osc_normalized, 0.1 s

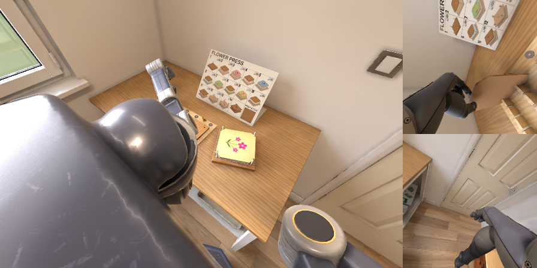R 421 -256 1054, 0 0 -100, 100 0 0, 96, tips 15 -12 123, 21 106 124, 4 106 125, -13 107 122, -28 104 102. L 328 863 979, -22 61 -76, -94 -34 0, 5, tips 15 -33 124, 16 -61 126, 6 -44 74, -10 -40 66, -21 -39 59. Base. Head 58 50. Camera 74 68 1506, 34 54 -77, 85 -53 0

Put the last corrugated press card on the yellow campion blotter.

[0.000, 0.000, 0.000, 0.000, 0.000, 0.000, -1.00, 0.000, 0.000, 0.000, 0.000, 0.000, 0.000, 0.000, 0.000, 0.000, 0.000, 0.000, 0.000, 0.000, 0.000, 0.000, 0.000, 0.000, 0.000, 0.000, 0.000, 0.000, 0.93, 0.000, -0.016, 0.003, 0.000, 0.019, 0.000, 0.000, 0.000, 0.000, 0.000, 0.000, 0.000, 0.000, 0.000, 0.000, 0.000, 0.000, 0.000, 0.000, 0.000]
